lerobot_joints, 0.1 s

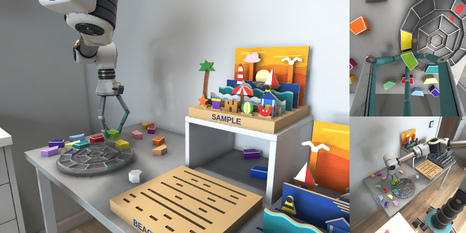R joints 71 -18 -100 55 78 -76 -79, 541 255 63, 0 0 -100, -90 44 0, 38, tips 0 -24 199, 25 14 200, -20 11 199. Torso joints 496. Base. Camera 110 -581 346, 65 72 -24, 74 -67 -2
{"j1.pos": 71.5, "j2.pos": -17.7, "j3.pos": -100.5, "j4.pos": 54.7, "j5.pos": 77.7, "j6.pos": -76.1, "j7.pos": -78.5, "grip.pos": 22, "thumb_x.pos": 0.0, "thumb_y.pos": -24.0, "thumb_z.pos": 198.6, "index_x.pos": 25.2, "index_y.pos": 14.2, "index_z.pos": 199.9, "middle_x.pos": -20.4, "middle_y.pos": 11.3, "middle_z.pos": 198.7, "t1.pos": 496.4, "forward.pos": 0.0, "left.pos": 0.0, "turn_left.pos": 0.0}

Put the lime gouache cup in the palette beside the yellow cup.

{"j1.pos": 69.5, "j2.pos": -18.5, "j3.pos": -101.4, "j4.pos": 52.3, "j5.pos": 76.8, "j6.pos": -74.5, "j7.pos": -79.6, "grip.pos": 13, "thumb_x.pos": 0.0, "thumb_y.pos": -20.7, "thumb_z.pos": 198.3, "index_x.pos": 15.8, "index_y.pos": 9.3, "index_z.pos": 197.7, "middle_x.pos": -16.4, "middle_y.pos": 9.3, "middle_z.pos": 197.7, "t1.pos": 496.3, "forward.pos": 0.0, "left.pos": 0.0, "turn_left.pos": 0.0}
